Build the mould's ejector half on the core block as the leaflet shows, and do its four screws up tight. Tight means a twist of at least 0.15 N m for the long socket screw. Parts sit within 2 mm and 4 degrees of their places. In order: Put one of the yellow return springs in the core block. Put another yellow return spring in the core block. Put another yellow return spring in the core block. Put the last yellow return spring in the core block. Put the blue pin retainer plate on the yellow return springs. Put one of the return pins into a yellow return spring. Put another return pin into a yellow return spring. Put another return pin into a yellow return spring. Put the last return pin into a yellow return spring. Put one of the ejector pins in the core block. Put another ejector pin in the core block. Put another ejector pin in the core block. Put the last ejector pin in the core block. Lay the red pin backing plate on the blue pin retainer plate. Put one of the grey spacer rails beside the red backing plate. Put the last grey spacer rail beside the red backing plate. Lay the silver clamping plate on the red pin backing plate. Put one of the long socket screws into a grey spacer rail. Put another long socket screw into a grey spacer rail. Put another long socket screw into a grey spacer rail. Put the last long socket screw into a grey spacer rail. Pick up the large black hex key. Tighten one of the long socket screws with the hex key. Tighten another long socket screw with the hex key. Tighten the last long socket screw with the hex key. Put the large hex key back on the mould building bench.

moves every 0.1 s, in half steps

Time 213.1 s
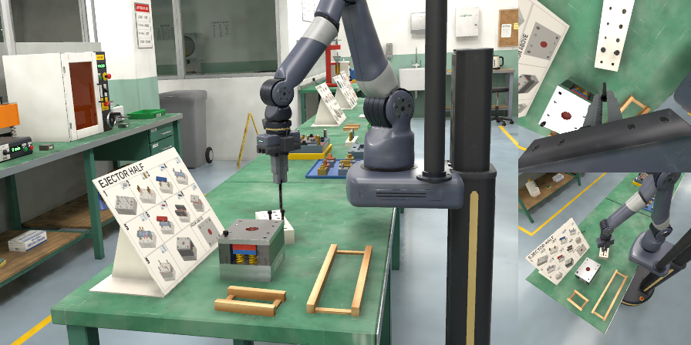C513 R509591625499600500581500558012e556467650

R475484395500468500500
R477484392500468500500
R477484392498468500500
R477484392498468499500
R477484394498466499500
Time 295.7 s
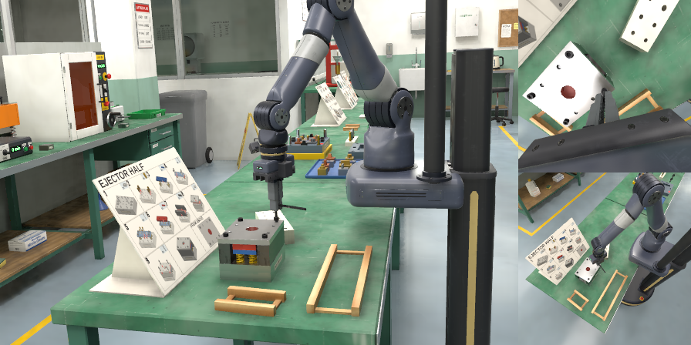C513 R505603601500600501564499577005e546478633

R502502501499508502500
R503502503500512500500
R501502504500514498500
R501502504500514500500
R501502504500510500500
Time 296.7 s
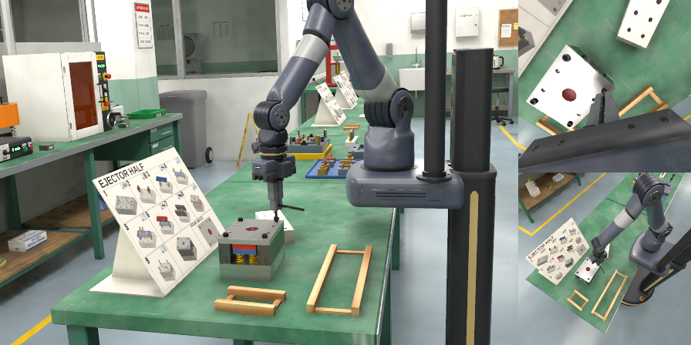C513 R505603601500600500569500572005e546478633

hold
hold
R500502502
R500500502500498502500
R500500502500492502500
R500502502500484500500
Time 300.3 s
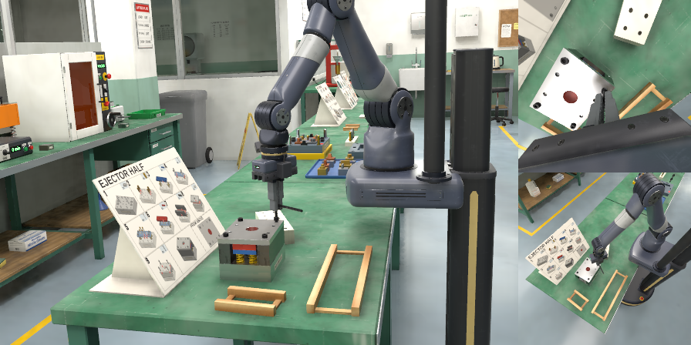C513 R505603601499600500575500566005e546477633

R501502506500498500500
R499502506502492500500
R499502504502486500500
R497502503500484500500
R499504502500488500500
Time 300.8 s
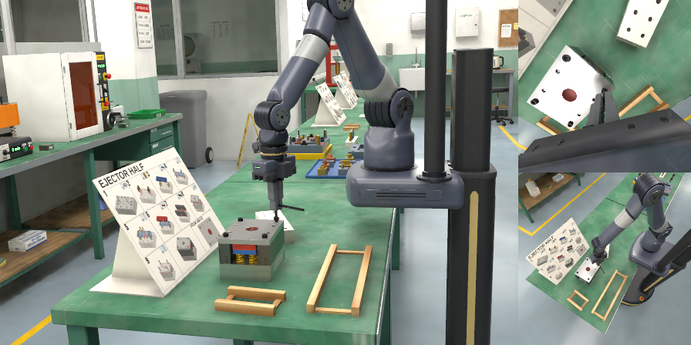C513 R505603601500600500570500572005e546478634

R500504502
hold
hold
R500498502
R500492502
hold
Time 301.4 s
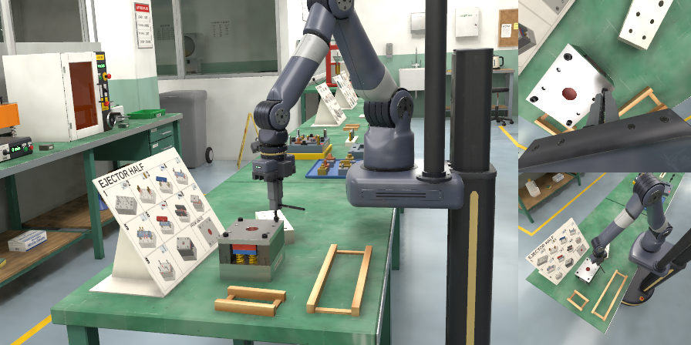C513 R505602601500600500568500573005e546477634

R502494501
hold
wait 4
R500500502
R500502502500498500500
R500502502500496500500
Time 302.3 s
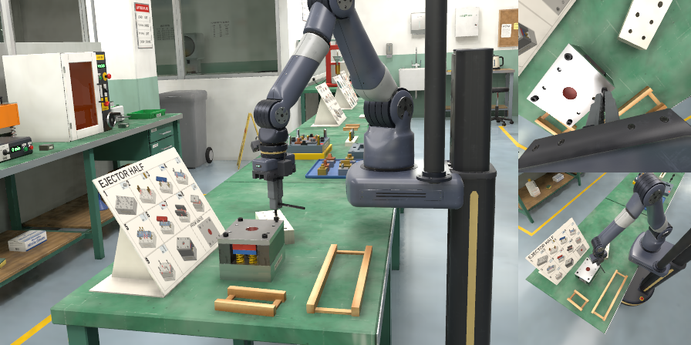C513 R505602601500600500568500573005e546477634

R502500501500496500500
R502502501
hold
R500502502500502500500
R500502502500506500500
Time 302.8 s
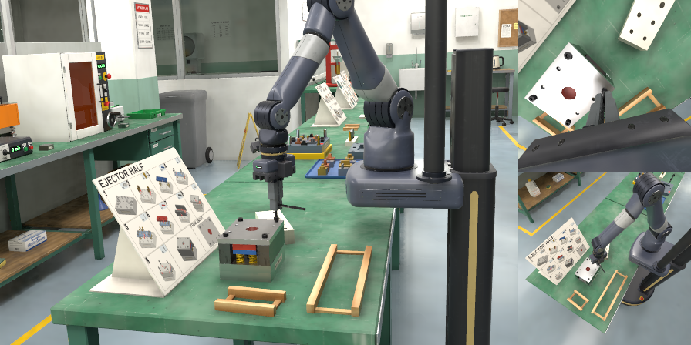C513 R505603601500600500567500575005e546478633

R500502502500510500500
R500502502500510500500
hold
hold
R500500502
R502496501
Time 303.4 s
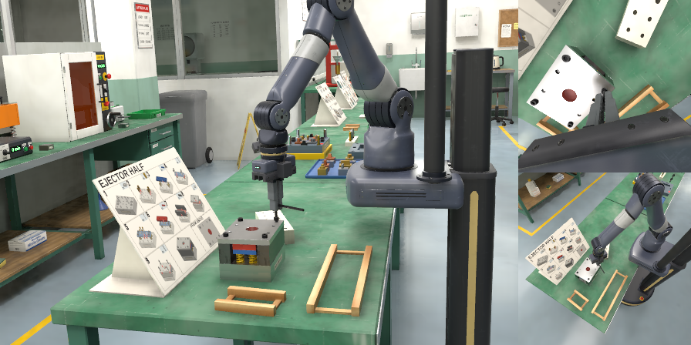C513 R505603601500600500571500570005e546478633

R503496503500492502500
R503498503500486500500
hold
R500502502498502500500
R500504502498508500500
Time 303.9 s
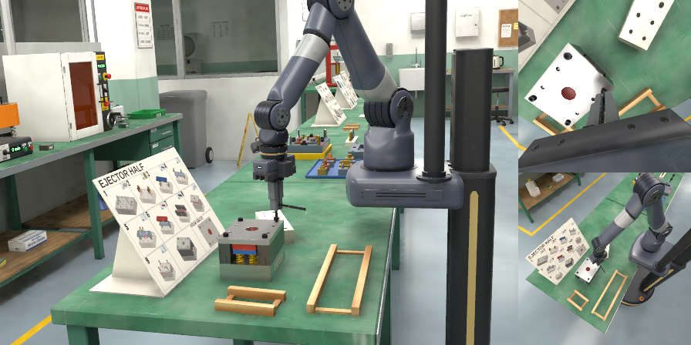C513 R505603602500600500567500574005e546477634

R502504501500510500500
R502506501500508500500
R502506501500504500500
hold
hold
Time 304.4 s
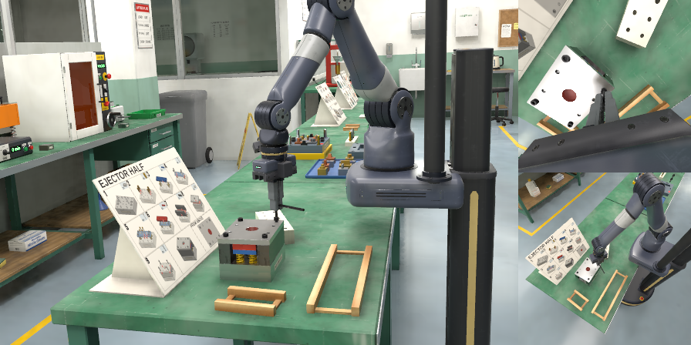C513 R505603602500600500571500570005e546477633

R500502502
R500498502500498500500
R500498502500492500500
R500498502500488500500
R499500502
R500502502500500500500
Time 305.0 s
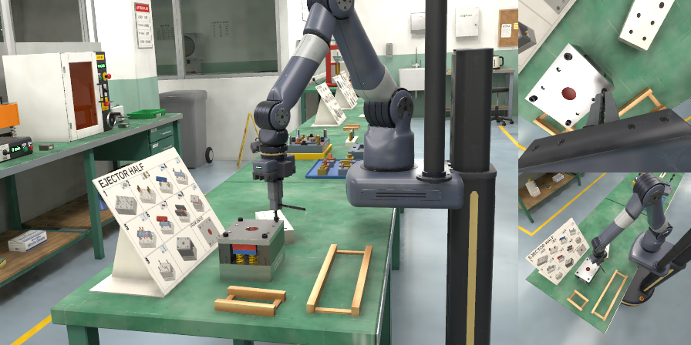C513 R505603602500600500567500574005e546478634

R500504502500508500500
R500504502500512500500
hold
hold
R502502501
R502498501
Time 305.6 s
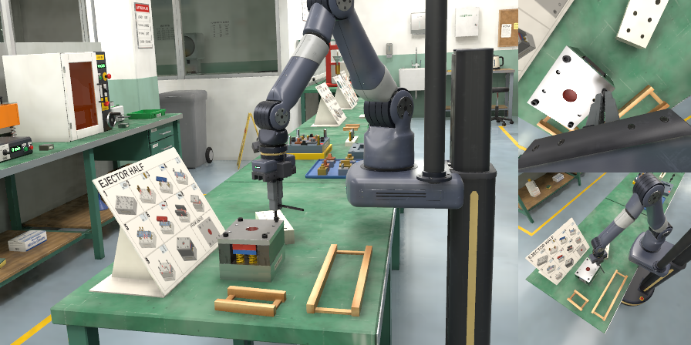C513 R505603602500600500571500570005e546478633

R502498501500492500500
R504498499498486500500
R504500499
R502502501500502500500
R500504502500508500500
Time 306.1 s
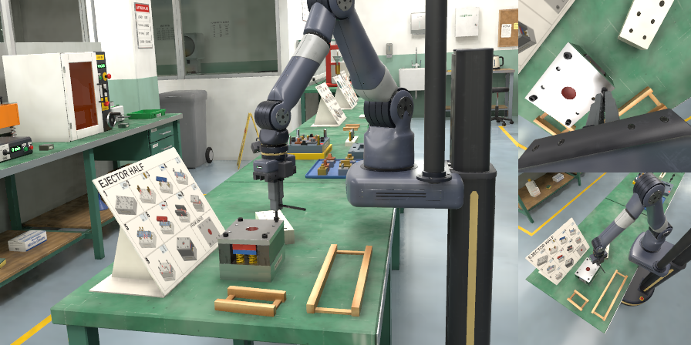C513 R506603601500600500568500573005e546477633

R500504502500512500500
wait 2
R500502502
R500498502
R500498502500494500500
R499498502500486500500
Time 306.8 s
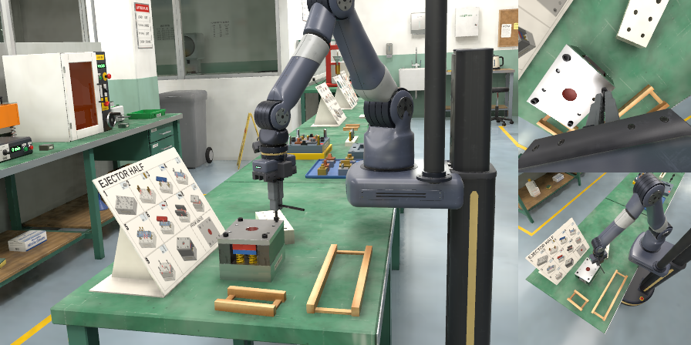C513 R505603601500600500571500571005e546477633

R499500502
R500502502500502500500
R502504501500508500500
R502504501500510500500
R502506501500508500500
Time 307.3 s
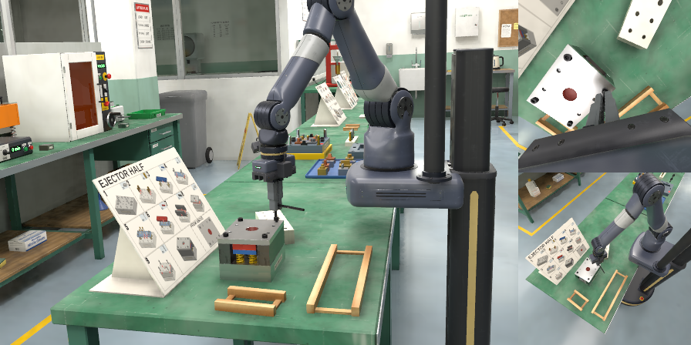C513 R505603601499600500570500571005e546478633

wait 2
R502502501
R502498501
R503498503500492500500
R503498505500486500500
R501500506
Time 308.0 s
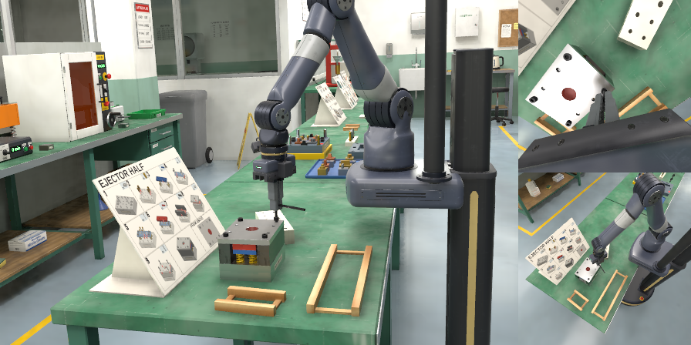C513 R505603601499600501568500573005e546477633

R501502504498502500500
R500504502500508500500
R500504502500512500500
hold
hold
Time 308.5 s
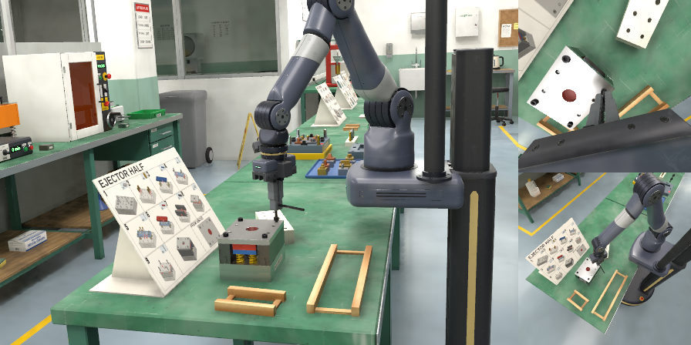C513 R505603602500600500571500570005e546477634

R500502502
R502498501
R502498501500494500500
R504498499500486500500
hold
R502502500500500500500
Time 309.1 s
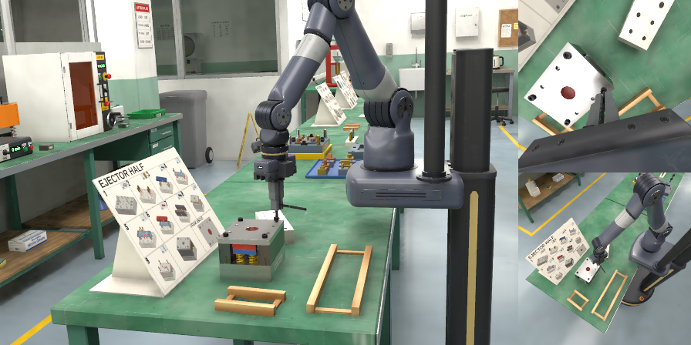C513 R506603601500600500567500575005e546477633

R500504502500508500500
R500504502500512500500
hold
R500506502500504500500
hold
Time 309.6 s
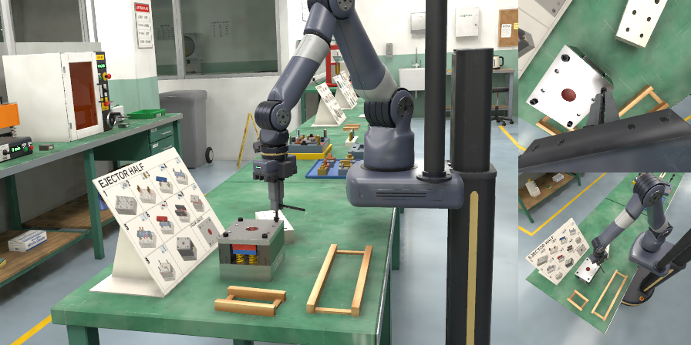C513 R506603601500600501571500570005e546477633

hold
R500498502
R500492502
R500492502498496500500
R499494502498492500500
hold
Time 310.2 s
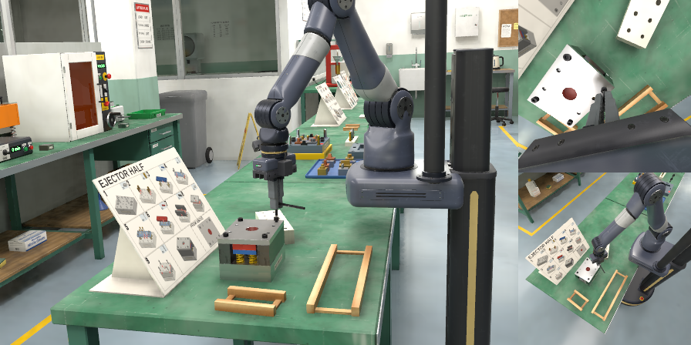C513 R506602601500600500570500572005e546477634

hold
hold
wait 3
R502500501500498500500
hold
R502502501500498500500
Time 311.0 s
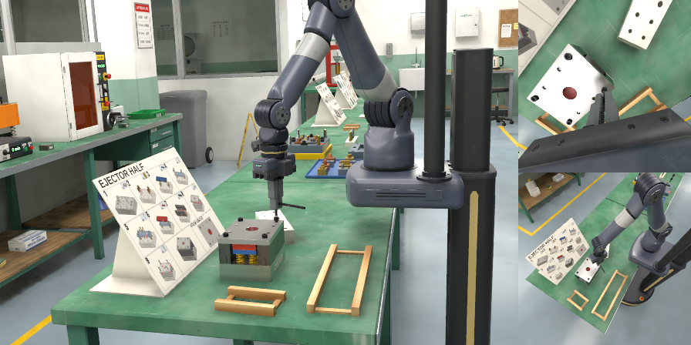C513 R505602601500600500568500573005e546477634

R500502502500496500500
R500500502500496500500
R500500502
R502502501500498500500
hold
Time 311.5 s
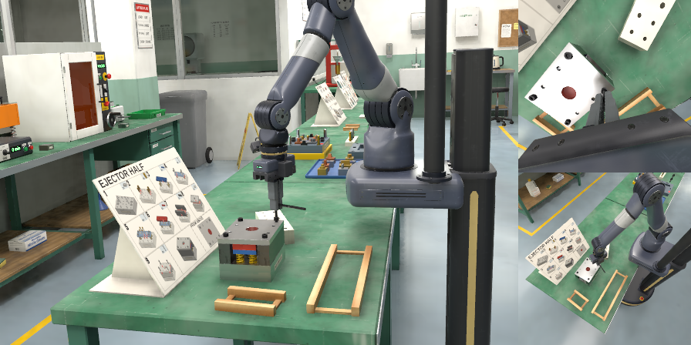C513 R505603601500600500566500575005e546477634

R500500502500504500500
R500502502500508500500
R500502502500508500500
R502502501500508500500
R502502501500506500500
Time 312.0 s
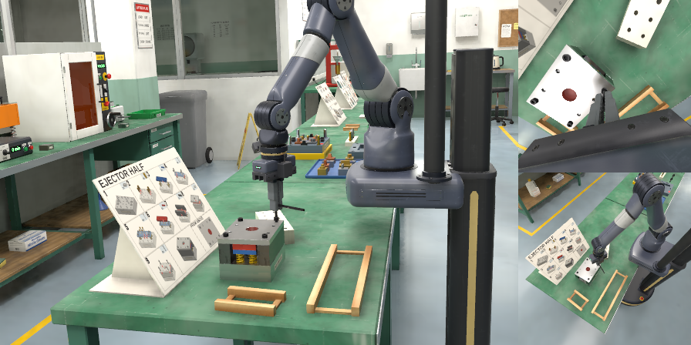C513 R505603601500600500571500571005e546478633

hold
hold
R500500502
R500498502500502500500
R502496501500512500500
R502498501500520500500
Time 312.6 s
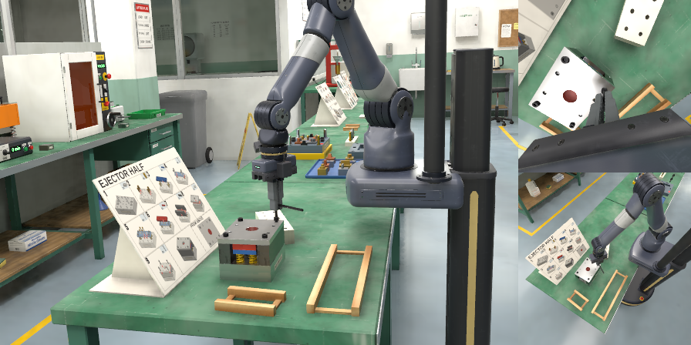C513 R505602601500600500575500566005e546477633

R500500502500516500500
R500502502500510500500
R500504502500510500500
R502504501500510500500
R502504501500508500500
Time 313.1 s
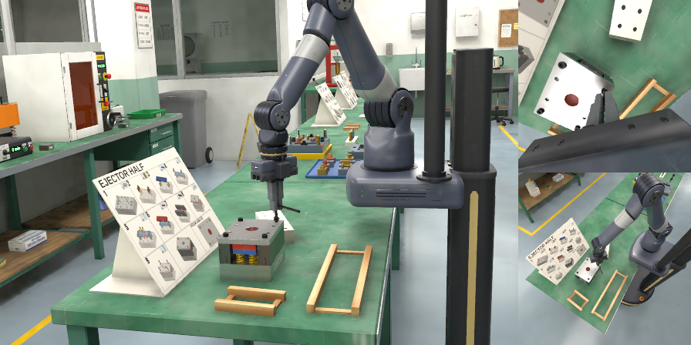C513 R505603601500600500582500557005e546478633

hold
hold
R503500503
R503498503498498500500
R503496503500492500500
R503498503500486500500
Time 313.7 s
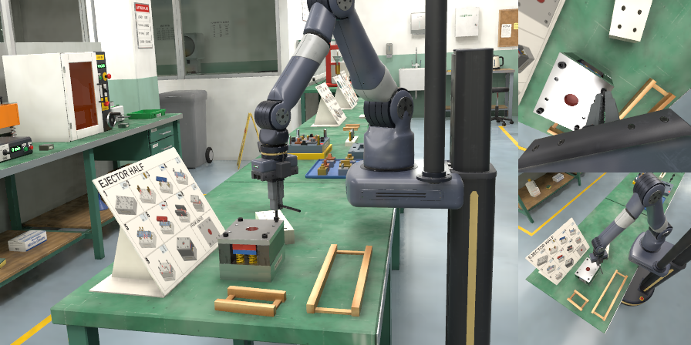C513 R506602602500600500580500560005e546477634

R500500502
R500502502500500500500
R500504502500508500500
R500506502500512500500
hold
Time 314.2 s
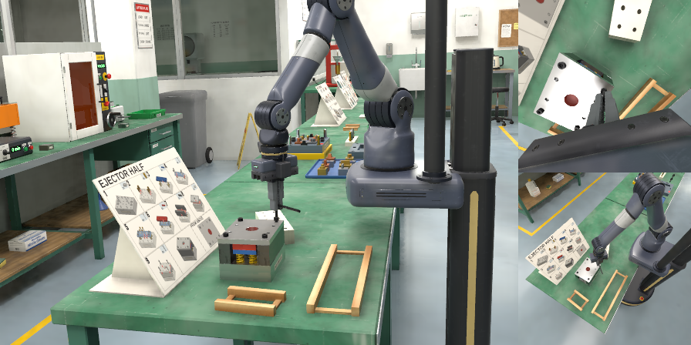C513 R506603602500600500582500557005e546477633

hold
R500502502
R500498502
R500498500500490500500
R500498500500478500500
R502498501500472500500
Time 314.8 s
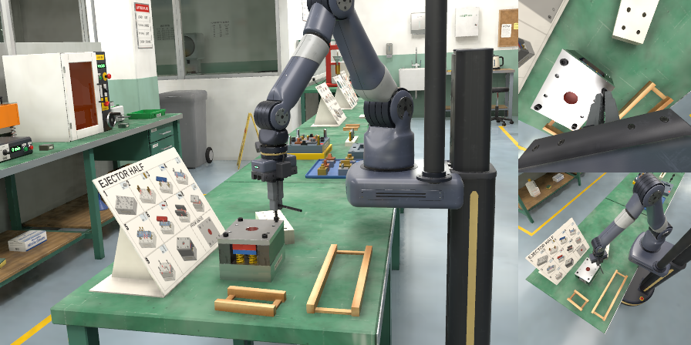C513 R505603601500600500575500566005e546478633

R502498501500472500500
R500498502498474500500
R500498502498474500500
R500498502500472500500
R500498502500474500500
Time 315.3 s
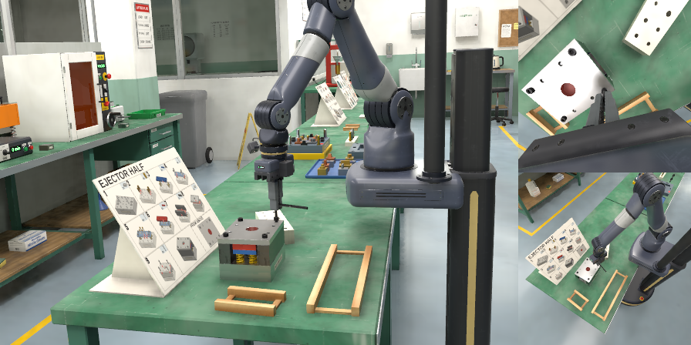C513 R505602602500600500558500581005e546477634

R502502501
R502502501500500500500
R500504502500508500500
R500504502500510500500
R500502502500508500500
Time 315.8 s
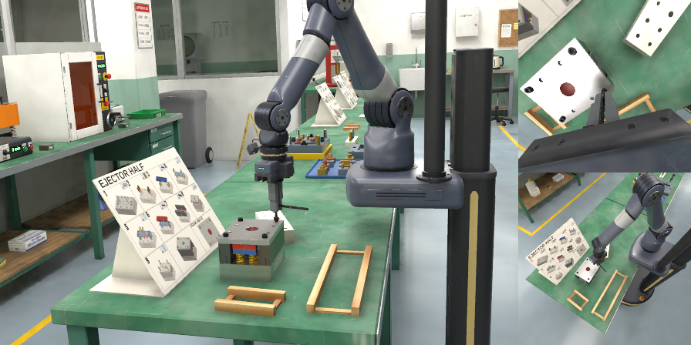C513 R505603601500600500557500582005e546478633

hold
hold
R502504501
R502506501
hold
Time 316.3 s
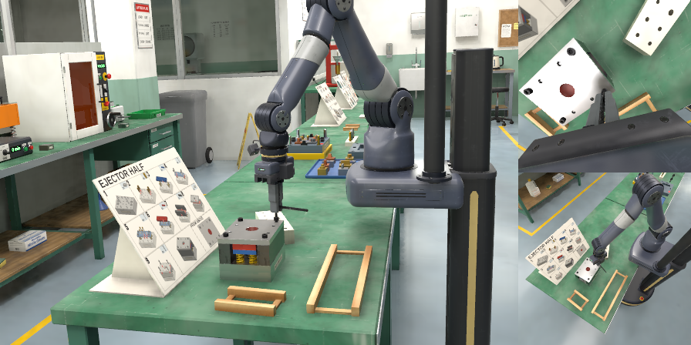C513 R505604601499600500558500582005e545478633

hold
R500502502500500500514
R500502502500500500510
hold
hold
R493498512
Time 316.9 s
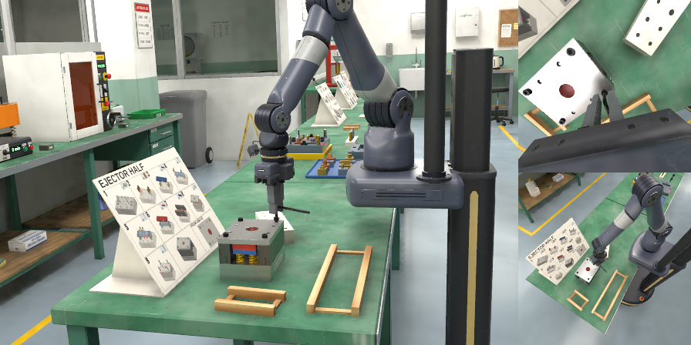C513 R505604601499600500558500582015e545478633

R478498528
R493498532500500500485
R539498526
R563498508
R554498485
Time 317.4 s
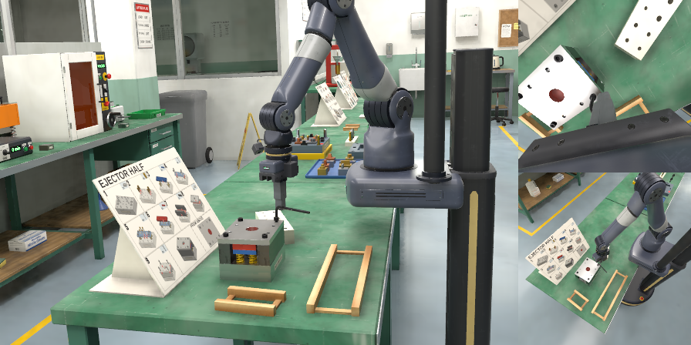C513 R508604607500600500558500582000e547476635

R532500478
R512498489
hold
hold
hold
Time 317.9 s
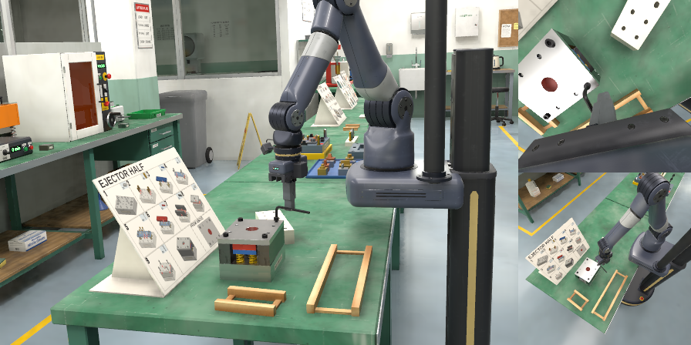C513 R514604604499600500558500582000e549475634

R500500482500490500500
R498500464500482500500
R481500453500480500500
R459500456500478500500
R436500480498478500500
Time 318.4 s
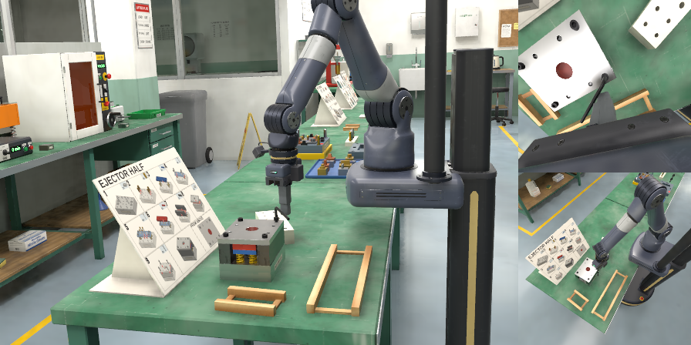C513 R511604596499600500547500588000e547479629

R423500512498478499500
R442498552500478498500
R477498577500478500500
R528498574500478502500
R565498550500480502500
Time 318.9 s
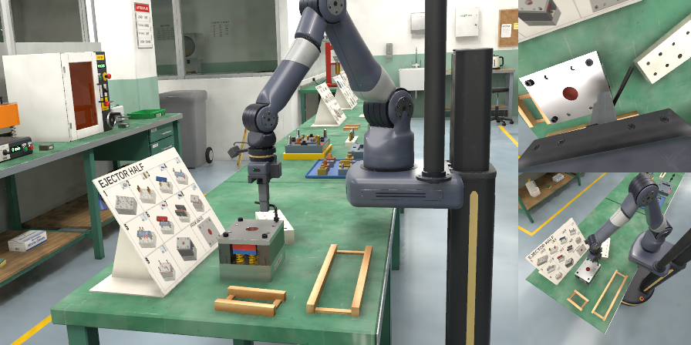C513 R500604607500600500525500597000e542479636

R581498504500480500500
R569500459500478500500
R531500429500478500500
R484500424500478500500
R443500452500478498500
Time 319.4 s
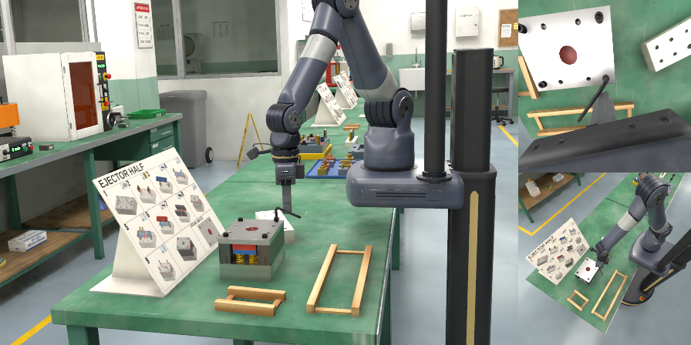C513 R512604598499600500508500600000e548478630

R422500490500478498500
R433498536500480500500
R463498570500480500500
R510498578498478500500
R552500564498478500500
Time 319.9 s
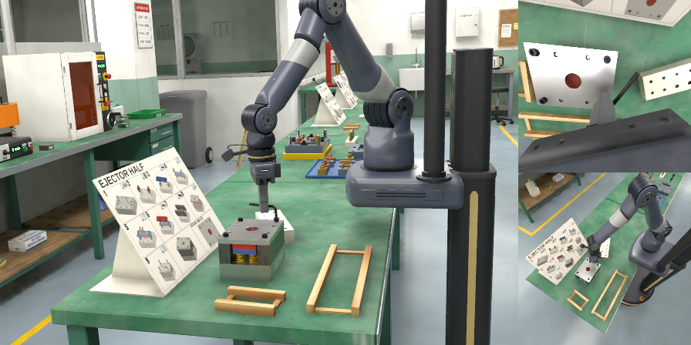C513 R499605606500600500485501599000e542479635

R576498519500478502500
R577498476502478501500
R545498438500478500500
R505500423500478498500
R459500438500480498500
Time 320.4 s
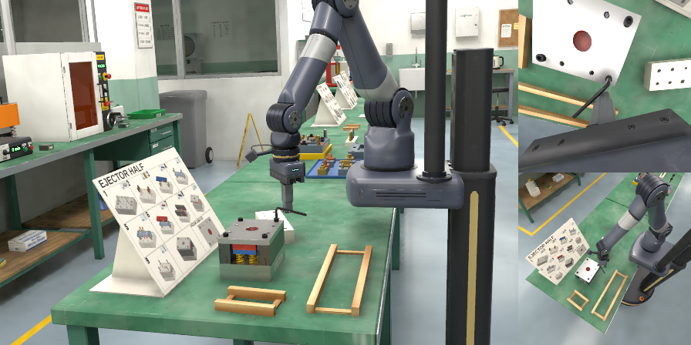C513 R512605598500600500464500593000e548477631

R428500472500480500500
R425500522498478500500
R446500560498478500500
R492498578500478500500
R537498571500478500500
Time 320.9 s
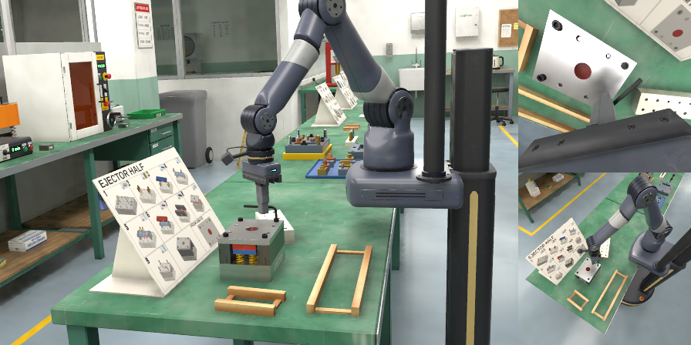C513 R498605604501600500446501584000e541480634

R570498537500478502500
R581498493500480502500
R558498449500480500500
R522500427500478498500
R473500430500478500500
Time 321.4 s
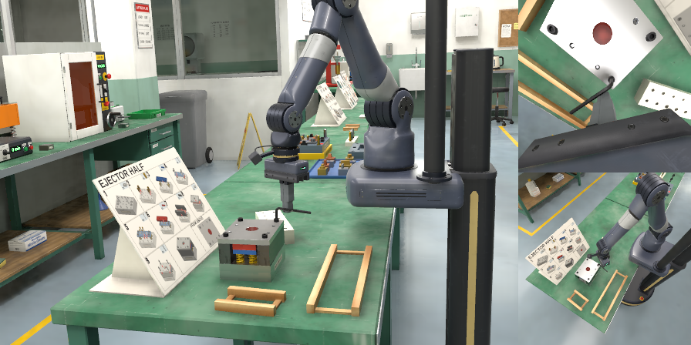C513 R512605599500600500430500572000e548477632

R436500455500478500500
R425500503500478498500
R433500547500480498500
R466498567498480500500
R503498567499478502500
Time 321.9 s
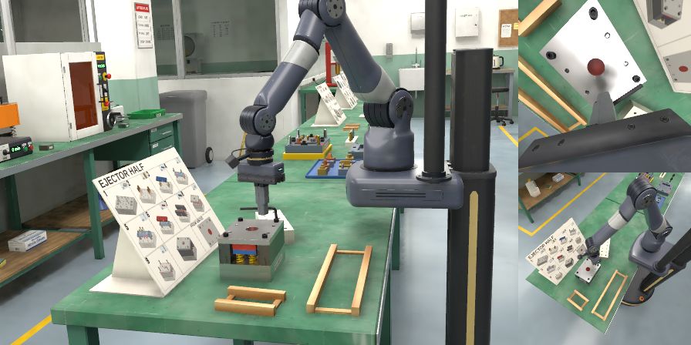C513 R497605602501600499417501556000e540481633

R527498553500478502500
R537498536500480500500
R535498518500488500500
R531498511
R529500508
